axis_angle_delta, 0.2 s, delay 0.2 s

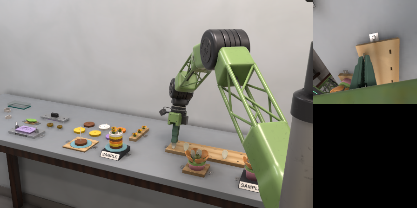R 981 112 35, -21 14 -97, 82 -52 -25, 4. Base. Camera -390 433 695, 93 -16 -32, -17 -99 2

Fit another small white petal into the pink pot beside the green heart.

position: 0.0 0.0 0.9; gripper: 0.0
base: 0.0 0.0 0.0
